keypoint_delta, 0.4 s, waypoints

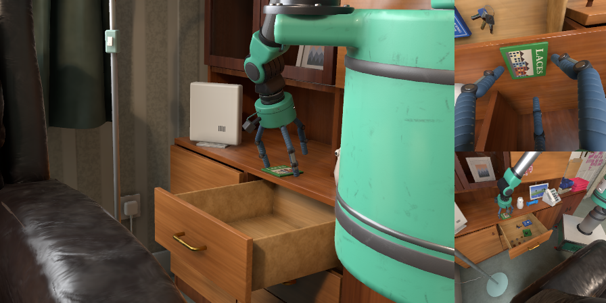R 180 407 1579, 28 93 23, -91 18 37, 114. Camera 574, 0 23 97, 100 -2 0

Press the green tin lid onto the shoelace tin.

R500504498492501506510497499
